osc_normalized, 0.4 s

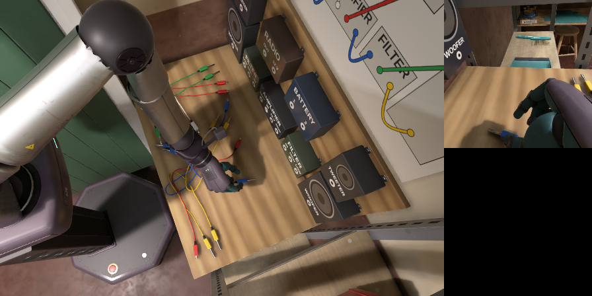R 544 -107 64, 63 -11 -77, -18 -98 0, 12, tips 15 28 124, 15 67 125, 7 43 74, -10 40 66, -21 39 59. Base. Camera 404 -233 892, 15 27 -95, 92 -38 4

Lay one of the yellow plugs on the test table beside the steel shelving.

[-0.029, 0.257, 0.022, -0.005, -0.011, 0.348, 1.00, 0.008, 0.052, -0.012, 0.007, -0.050, -0.012, 0.001, 0.000, -0.017, 0.001, 0.000, -0.018, -0.002, -0.001, -0.013, 0.000, 0.000, 0.000]
